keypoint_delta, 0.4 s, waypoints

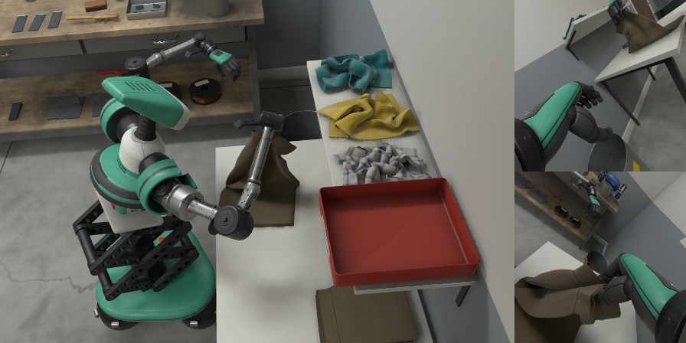R -35 1225 1264, 0 100 9, -3 -9 100, 0, tips 14 36 125, 20 51 126, 4 51 126, -12 48 122, -27 49 110. L -203 1387 1819, 36 87 -34, -63 50 59, 57, tips 15 -11 124, 21 -83 125, 4 -83 125, -13 -84 122, -27 -85 109. Base. Camera 2241, -4 74 67, 100 6 0

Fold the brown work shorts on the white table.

R500515479501501500501500500t503522492i500487494m501493496r500499500l500500500 L500499500497503502503499497t500500500i500500500m500499500r500500500 B500500500
